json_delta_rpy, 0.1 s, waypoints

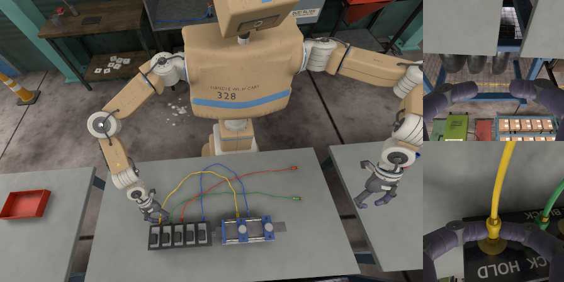R 479 -404 31, 41 19 -89, -1 98 21, 7, tips 0 -12 129, 0 12 130. L 519 381 257, 44 5 -90, -11 99 0, 29, tips 0 23 130, 0 -22 131. Base. Camera 622 -125 963, -51 -2 -86, 7 100 -6

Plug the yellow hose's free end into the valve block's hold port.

{"right": {"position": {"x": 9.9, "y": -0.5, "z": 1.0}, "rotation": {"roll": 0.0, "pitch": -0.5, "yaw": -0.2}, "grip": 0.00, "thumb": {"thumb_x": 0.0, "thumb_y": 15.8, "thumb_z": -11.7}, "index": {"index_x": 0.0, "index_y": -26.9, "index_z": -20.3}}, "left": {"position": {"x": 0.2, "y": 0.1, "z": -0.3}, "rotation": {"roll": -0.1, "pitch": 0.0, "yaw": 0.0}, "thumb": {"thumb_x": 0.0, "thumb_y": 0.3, "thumb_z": 0.2}, "index": {"index_x": 0.0, "index_y": -0.1, "index_z": -0.2}}}
